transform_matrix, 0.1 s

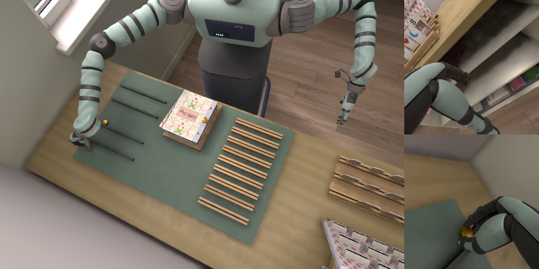R 663 -495 808, 0 1 -100, 20 -98 -1, 14, tips 13 26 105, 18 53 105, 3 52 105. L 247 504 720, -1 0 -100, -100 0 1, 81, tips 13 10 103, 18 -89 104, 3 -90 105. Base. Camera 886 182 1832, -34 -19 -92, -26 96 -10
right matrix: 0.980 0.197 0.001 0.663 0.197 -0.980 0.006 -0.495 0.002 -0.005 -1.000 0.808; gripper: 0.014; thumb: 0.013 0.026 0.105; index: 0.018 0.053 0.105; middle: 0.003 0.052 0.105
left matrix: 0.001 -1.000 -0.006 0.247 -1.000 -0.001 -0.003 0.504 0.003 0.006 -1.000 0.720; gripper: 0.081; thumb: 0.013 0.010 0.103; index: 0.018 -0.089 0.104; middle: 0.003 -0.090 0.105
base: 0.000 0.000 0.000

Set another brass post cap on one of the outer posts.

right matrix: 0.967 0.256 0.000 0.653 0.256 -0.967 0.006 -0.464 0.001 -0.005 -1.000 0.819; gripper: 0.000; thumb: 0.014 0.036 0.102; index: 0.018 0.045 0.103; middle: 0.003 0.049 0.104
left matrix: 0.001 -1.000 -0.006 0.247 -1.000 -0.001 -0.004 0.504 0.004 0.006 -1.000 0.720
